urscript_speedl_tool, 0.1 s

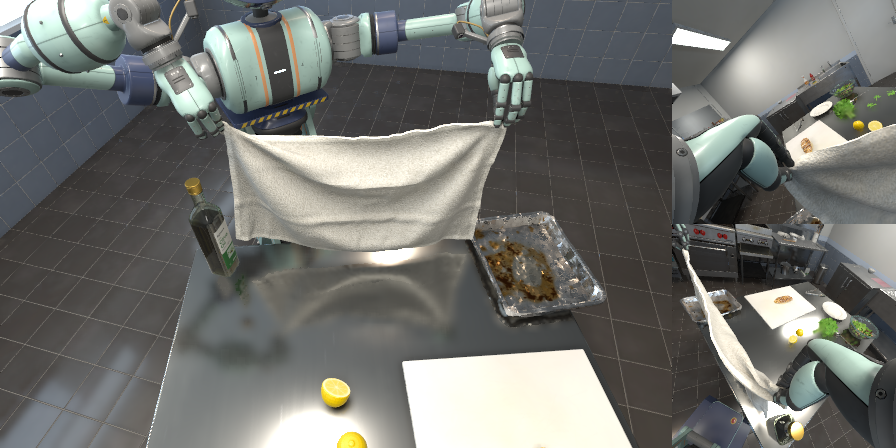R -252 429 681, 5 94 33, 51 26 -82, 0, tips 17 39 125, 22 50 126, 7 48 126, -12 47 122. L 294 449 694, 1 93 -37, -1 37 93, 0, tips 13 -38 124, 22 -51 126, 5 -52 126, -12 -47 121. Camera 842, -4 72 69, 100 5 0

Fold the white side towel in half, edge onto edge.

speedl(in_tool([0.005, -0.008, 0.000, 0.00, 0.00, 0.00]), a=5) # right
rq_move(254) # right
set_thumb([0.000, 0.000, 0.000]) # right
set_index([0.000, 0.000, 0.000]) # right
set_middle([0.000, 0.000, 0.000]) # right
set_ring([0.000, 0.000, 0.000]) # right
speedl(in_tool([-0.014, 0.008, -0.044, -0.05, -0.03, -0.03]), a=5) # left
rq_move(255) # left
set_thumb([0.000, 0.000, 0.000]) # left
set_index([0.000, 0.000, 0.000]) # left
set_middle([0.000, 0.000, 0.000]) # left
set_ring([0.000, 0.000, 0.000]) # left
